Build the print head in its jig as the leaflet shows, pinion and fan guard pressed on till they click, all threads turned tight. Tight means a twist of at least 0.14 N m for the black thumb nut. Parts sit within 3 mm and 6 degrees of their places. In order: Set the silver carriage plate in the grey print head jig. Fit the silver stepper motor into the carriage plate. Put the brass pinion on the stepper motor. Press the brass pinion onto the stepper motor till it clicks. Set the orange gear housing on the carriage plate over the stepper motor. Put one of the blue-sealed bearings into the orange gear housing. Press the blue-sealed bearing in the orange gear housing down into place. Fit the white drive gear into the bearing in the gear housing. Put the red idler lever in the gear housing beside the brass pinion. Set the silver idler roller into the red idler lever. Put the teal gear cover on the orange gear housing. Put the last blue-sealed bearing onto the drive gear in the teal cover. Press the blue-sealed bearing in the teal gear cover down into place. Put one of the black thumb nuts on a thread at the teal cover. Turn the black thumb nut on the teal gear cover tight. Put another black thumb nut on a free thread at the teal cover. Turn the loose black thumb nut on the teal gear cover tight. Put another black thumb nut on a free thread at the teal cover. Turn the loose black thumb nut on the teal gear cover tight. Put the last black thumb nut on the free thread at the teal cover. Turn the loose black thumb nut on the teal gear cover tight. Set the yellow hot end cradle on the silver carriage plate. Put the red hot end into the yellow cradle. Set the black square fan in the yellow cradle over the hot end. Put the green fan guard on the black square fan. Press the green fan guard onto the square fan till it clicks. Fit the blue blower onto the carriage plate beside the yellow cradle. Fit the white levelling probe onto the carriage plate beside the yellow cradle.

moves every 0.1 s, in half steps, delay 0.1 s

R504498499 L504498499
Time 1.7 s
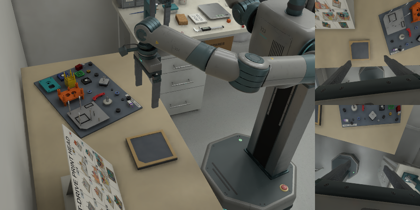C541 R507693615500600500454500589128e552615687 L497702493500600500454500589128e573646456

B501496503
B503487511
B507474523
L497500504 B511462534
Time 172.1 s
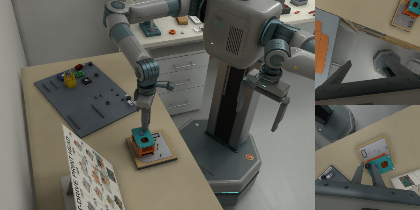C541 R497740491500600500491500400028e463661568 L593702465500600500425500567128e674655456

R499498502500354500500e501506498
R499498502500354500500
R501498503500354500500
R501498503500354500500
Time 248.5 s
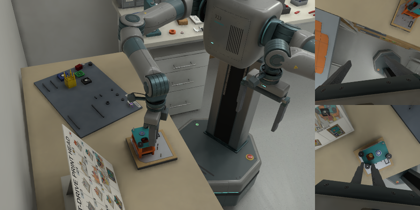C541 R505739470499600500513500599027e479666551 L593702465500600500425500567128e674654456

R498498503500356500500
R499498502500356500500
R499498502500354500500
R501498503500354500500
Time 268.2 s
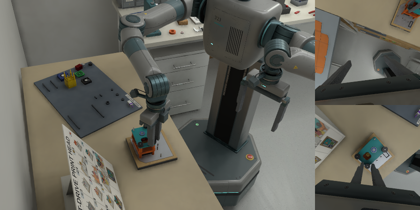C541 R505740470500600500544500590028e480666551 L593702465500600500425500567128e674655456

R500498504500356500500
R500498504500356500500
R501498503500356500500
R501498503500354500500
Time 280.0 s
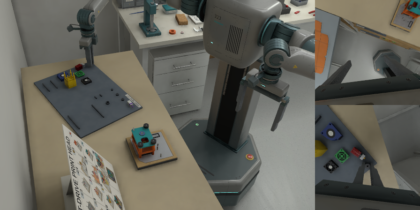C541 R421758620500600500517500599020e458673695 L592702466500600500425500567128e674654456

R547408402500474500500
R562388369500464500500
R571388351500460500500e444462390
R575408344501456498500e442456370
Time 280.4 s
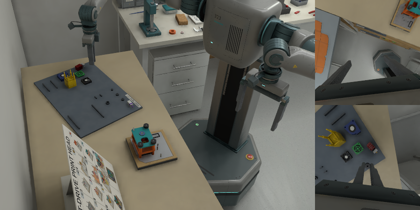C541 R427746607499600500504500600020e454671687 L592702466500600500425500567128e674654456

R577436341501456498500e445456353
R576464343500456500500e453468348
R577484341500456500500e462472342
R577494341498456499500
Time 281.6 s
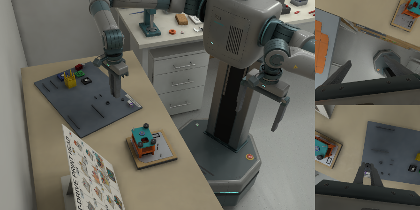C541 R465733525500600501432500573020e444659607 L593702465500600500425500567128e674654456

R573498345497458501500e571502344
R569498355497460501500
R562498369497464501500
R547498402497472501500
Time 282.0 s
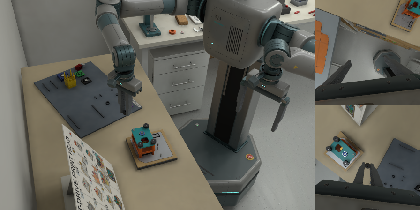C541 R478733498500600501416500554020e455660580 L593702465500600500425500567128e674655456

R528498435496482502500
R512498470
R504498490497496501500
R500498500
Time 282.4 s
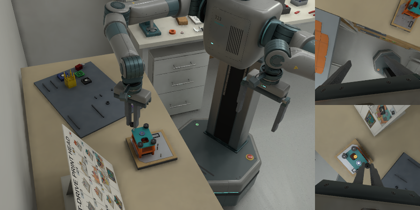C541 R484733484500600500409500543020e464661568 L593702465500600500425500567128e674654456

hold
hold
hold
hold
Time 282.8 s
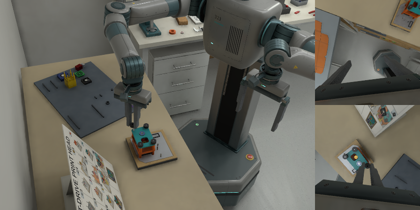C541 R485733484500600499409500542020e464661567 L593702465500600500425500567128e674654456

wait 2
R499498506
R497498505
R497498505
hold
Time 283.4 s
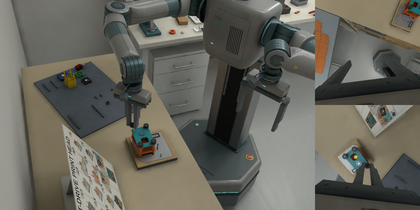C541 R484733484500600499409500542020e464661568 L593702465500600500425500567128e674655456

R500498504
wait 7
R501500506
R504502509
R506508513
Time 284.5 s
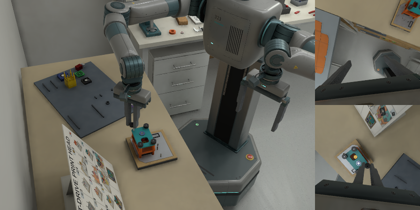C541 R484733484500600499409500542020e464661568 L593702465500600500425500567128e674655456

R507514516
R504516512
R504516509
R501512506
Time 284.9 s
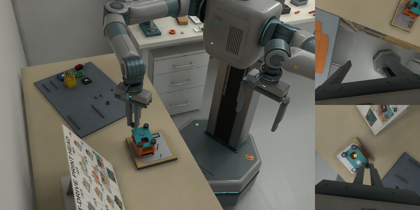C541 R485735486500600499409500542020e463662569 L593702465500600500425500567128e674655456

R501510503
hold
hold
hold
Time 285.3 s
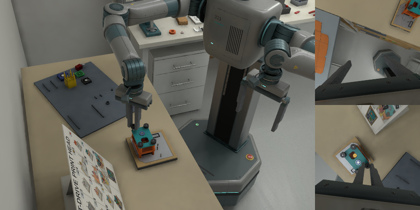C541 R485737486500600499409500542020e463663569 L593702465500600500425500567128e674655456

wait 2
R501500503
R501502503
R500506504
R500508504
R498508503
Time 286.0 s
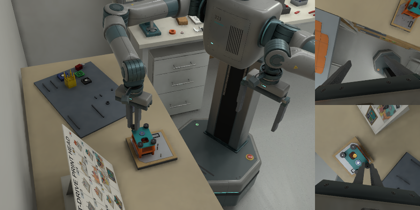C541 R485738486500600499409500542020e463664569 L593702465500600500425500567128e674655456

R499508502
hold
hold
hold
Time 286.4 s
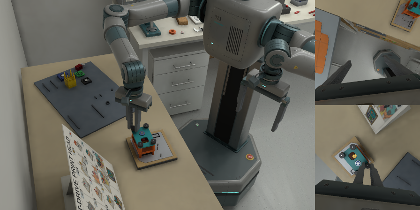C541 R485739486500600499409500542020e463664569 L593702465500600500425500567128e674655456

hold
hold
R500500504500548500500
R501500503500596500500
R501500503500634500500
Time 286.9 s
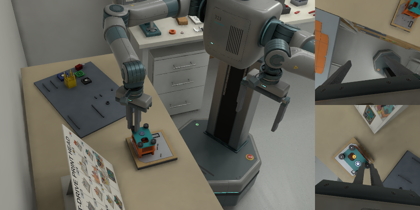C541 R485739486500600499415500553020e463664569 L593702465500600500425500567128e674654456

R501500503500644500500e506492494
R501500503500646500500
R499500502500646500500
R499500502500646500500
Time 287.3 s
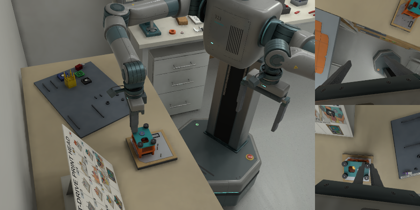C541 R485739486499600500482500598020e463663568 L593702465500600500425500567128e674654456

R499500502498646499500
R499500502498646499500e505488496
R498500503498646499500
R498500503500646500500
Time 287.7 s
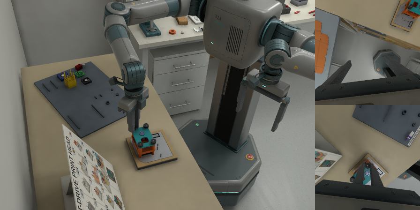C541 R485739486500600500563500578020e464662568 L593702465500600500425500567128e674654456

R498500503500646500500
R498500503500646500500
R498500503500646500500
R498500503500648500500
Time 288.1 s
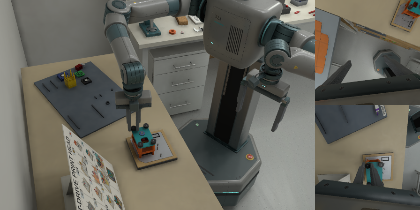C541 R485739486500600501600500504020e464659568 L593702465500600500425500567128e674654456

R498500503500648500500
R499500506499646502500e506486494
R499500506499646502500
R499500506500646500500
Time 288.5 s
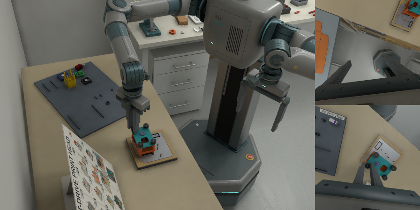C541 R485740486500600500568500427020e465657568 L593702465500600500425500567128e674654456

R499500506500646500500
R500500504500646500500e509484494
R500500504500646500500
R500500504500646500500
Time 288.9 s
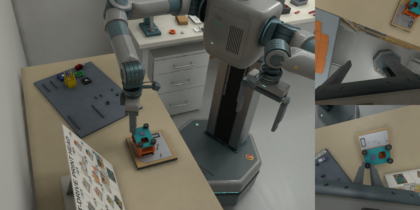C541 R485740486500600500489500401020e465654568 L593702465500600500425500567128e674654456

R500500504500638500500
R500500504500598500500
R500500504500554500500
hold
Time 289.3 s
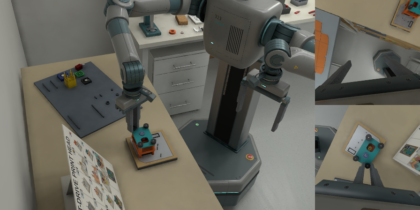C541 R485740486500600500426500432020e466651567 L593702465500600500425500567128e674654456

hold
hold
R501500503500450500510
R501500503500404500508
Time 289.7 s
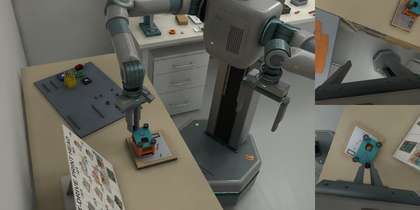C541 R485740486500600500423500436020e466650567 L593702465500600500425500567128e674654456

R501498503500366500500e498520496
R502496501500356500500
R502494501500354500500
R502498501500354500500
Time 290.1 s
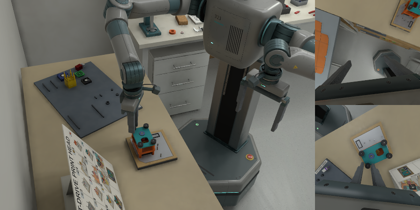C541 R485740486500600500487501401028e466653567 L593702465500600500425500567128e674654456

R501498503498356499500
R500498504500356500500
R499496502498356499500
R501498503500354500500
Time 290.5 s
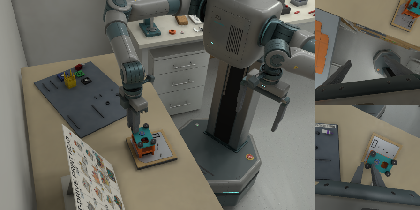C541 R485739486500600501566500425028e465656568 L593702465500600500425500567128e674654456

R501498503500356500500
R501498503500356500500e502510497
R500498504500356500500
R498498503500354500500
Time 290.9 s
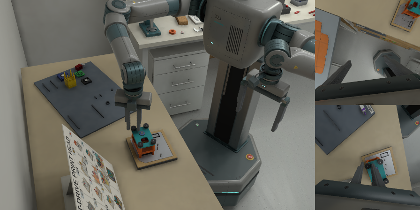C541 R485739486500600501600500500028e464659568 L593702465500600500425500567128e674654456

R498498503500354500500
R499498502500354500500
R501498503500356500500
R501498503500356500500
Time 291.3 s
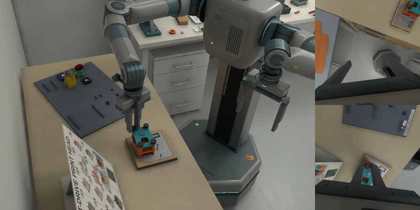C541 R485739486500600500566500575028e464661568 L593702465500600500425500567128e674654456

R501498503500356500500
R501498503500354500500
R501500503500354500500
R501500503500354500500e501506498
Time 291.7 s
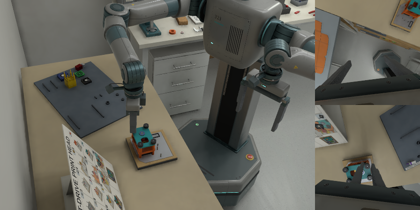C541 R485739486499600500487500599028e463663568 L593702465500600500425500567128e674654456

R501498503500356500500
R501498503500356500500
R501496503500356500500
R501498503502362501500
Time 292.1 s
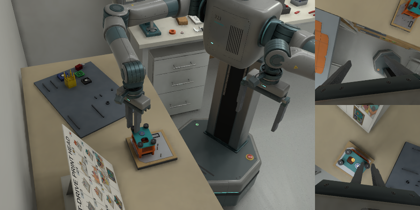C541 R485739486500600499417500556028e463664569 L593702465500600500425500567128e674654456

R501498503500402500500
R501498503500448500500
hold
hold
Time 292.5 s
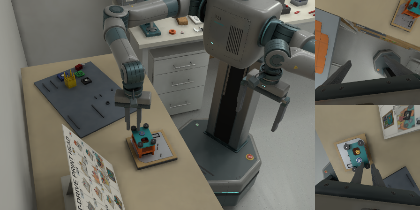C541 R485739486500600500400500506028e463665569 L593702465500600500425500567128e674654456

hold
R499498502499548502488
R499498502499594502500
R501498503500632500500
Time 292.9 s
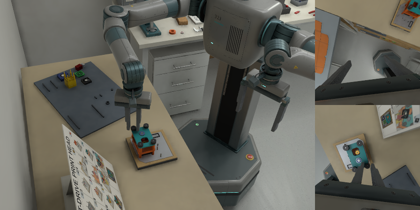C541 R485739486500600500402500518020e463665569 L593702465500600500425500567128e674654456

R501498503498642499500e504492493
R501498503500644500500
R499498502500646500494
R498498503500646500500
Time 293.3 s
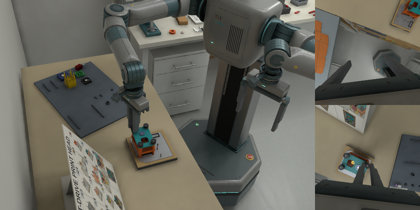C541 R485739486500600500446500584020e463664568 L593702465500600500425500567128e674654456

R498498503500646500500
R500498504500644500500
R500498504499644502500e506490494
R500498504499646502500
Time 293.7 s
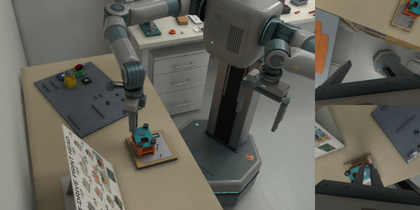C541 R485739486500600501527500596020e463663568 L593702465500600500425500567128e674654456

R500498504500646500500
R500498504500646500500
R500498504500644500500e506490494
R500498504500644500500
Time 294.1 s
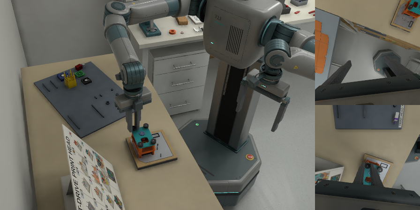C541 R485739486500600501590500543019e464661568 L593702465500600500425500567128e674654456

R500498504500646500500
R501498506500646500500
R501498506500646500500
R501498506500644500500e506482499
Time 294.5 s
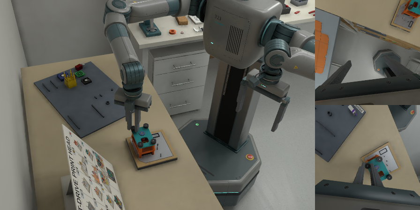C541 R485740486501600501592500460020e464659568 L593702465500600500425500567128e674654456

R501498506500644500500
R501498506500644500500
R501498506500646500500
R501498506500646500500
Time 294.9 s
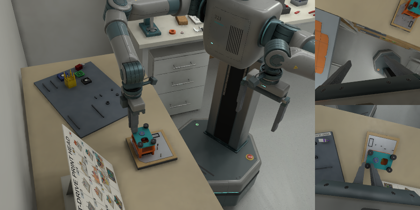C541 R485740486501600500531500405019e465655568 L593702465500600500425500567128e674654456

R502498504500646500500
R502498504500644500500
R501498503500636500500
R501498503500598500500
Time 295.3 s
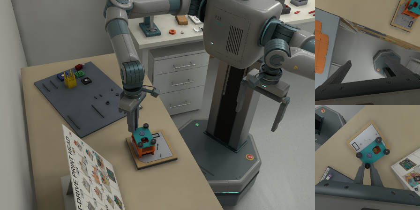C541 R485740486500600500449500414019e466653568 L593702465500600500425500567128e674654456

hold
R501498503500518500500
hold
hold
